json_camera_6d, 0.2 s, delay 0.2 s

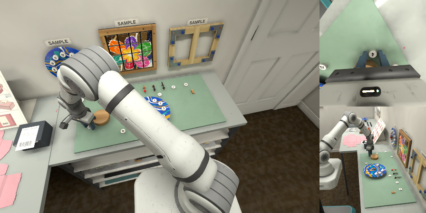R -368 104 822, 0 60 80, -94 -26 20, 34. Base. Head -7 53. Camera 748, 0 -60 -80
{"arm": {"position": [-0.368, 0.104, 0.822], "rotation": [-0.328, 0.757, -0.565, -0.945, -0.262, 0.197], "gripper": 0.034}, "base": [0.000, 0.000, 0.000], "head": [-0.119, 0.930]}

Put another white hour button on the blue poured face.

{"arm": {"position": [-0.368, 0.104, 0.822], "rotation": [-0.328, 0.757, -0.565, -0.945, -0.262, 0.197], "gripper": 0.000}, "base": [0.000, 0.000, 0.000], "head": [-0.117, 0.929]}
